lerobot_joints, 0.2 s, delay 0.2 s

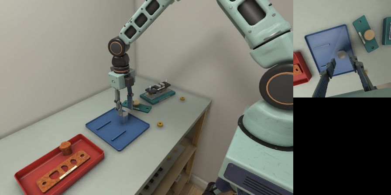R joints 14 43 27 98 -26 46 27, 539 46 90, -2 -1 -100, -4 -100 1, 52. Torso joints 433. Base. Camera 98 471 514, 51 -68 -52, -80 -61 1
{"j1.pos": 14.3, "j2.pos": 43.4, "j3.pos": 26.9, "j4.pos": 98.4, "j5.pos": -26.5, "j6.pos": 45.6, "j7.pos": 27.4, "grip.pos": 38, "t1.pos": 432.5, "forward.pos": 0.0, "left.pos": 0.0, "turn_left.pos": 0.0}

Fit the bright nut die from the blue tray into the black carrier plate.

{"j1.pos": 14.2, "j2.pos": 44.0, "j3.pos": 26.5, "j4.pos": 98.4, "j5.pos": -26.5, "j6.pos": 44.8, "j7.pos": 27.7, "grip.pos": 38, "t1.pos": 432.6, "forward.pos": -0.1, "left.pos": -0.2, "turn_left.pos": 0.0}
